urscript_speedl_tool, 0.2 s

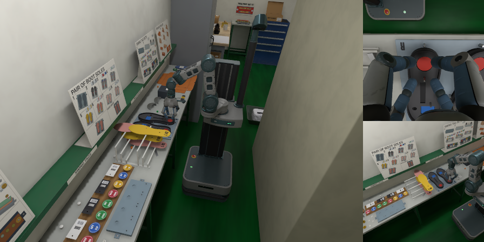R -34 933 1438, 0 100 0, -83 0 -56, 46, tips 0 -32 158, 32 0 158, 0 32 157, -32 0 158. Base. Camera 1855, 3 56 83, 100 -5 0

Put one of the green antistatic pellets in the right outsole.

speedl(in_tool([-0.122, -0.057, -0.017, 0.06, -0.01, 0.24]), a=5)
rq_move(91)
set_thumb([0.000, -0.118, 0.001])
set_index([0.116, 0.000, 0.001])
set_middle([0.000, 0.116, 0.000])
set_ring([-0.121, 0.000, 0.000])
set_base([0.000, 0.000, 0.00])
